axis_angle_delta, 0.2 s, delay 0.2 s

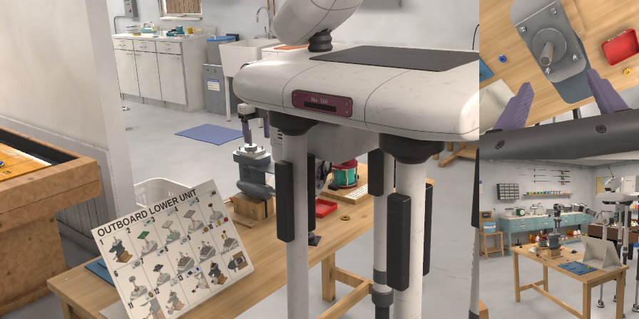R 710 -282 315, 0 -1 -100, -17 -98 1, 70. Base. Camera -610 892 858, 73 -60 -33, -65 -75 -7

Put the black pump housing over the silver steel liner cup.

position: -9.7 0.8 -2.2; rotation: 0.01 0.00 -1.00 35.3
base: 0.0 0.0 0.0
